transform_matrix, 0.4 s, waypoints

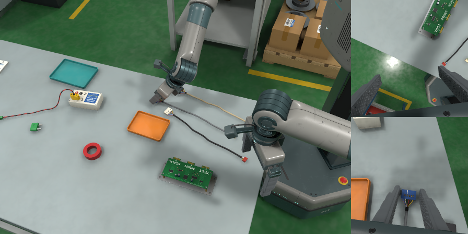R 786 -99 18, 38 -39 -84, -73 -69 0, 42. L 595 411 223, 0 0 -100, 0 -100 0, 128. Camera 873 809 1056, -10 -60 -79, -97 23 -5
right matrix: 0.576 -0.725 0.377 0.786 -0.609 -0.688 -0.394 -0.099 0.546 -0.003 -0.838 0.018; gripper: 0.042
left matrix: 1.000 0.000 -0.002 0.595 0.000 -1.000 -0.002 0.411 -0.002 0.002 -1.000 0.223; gripper: 0.128

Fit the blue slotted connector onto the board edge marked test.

right matrix: 0.576 -0.725 0.377 0.785 -0.609 -0.688 -0.394 -0.098 0.546 -0.003 -0.838 0.033; gripper: 0.000
left matrix: 1.000 0.000 -0.001 0.595 0.000 -1.000 -0.001 0.411 -0.001 0.001 -1.000 0.223
